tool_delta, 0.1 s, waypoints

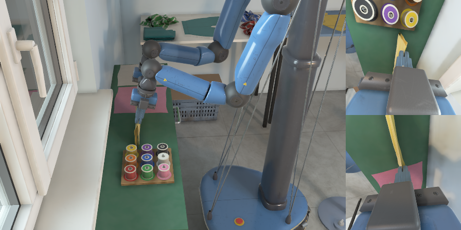R -148 809 1373, -27 96 -2, -96 -27 -6, 2. L -138 809 1189, -26 96 -2, -96 -26 -6, 2. Base. Camera 1682, 0 55 83, 100 0 0

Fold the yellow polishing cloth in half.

R501474519488500500498 L501474519493500500498 B500500500
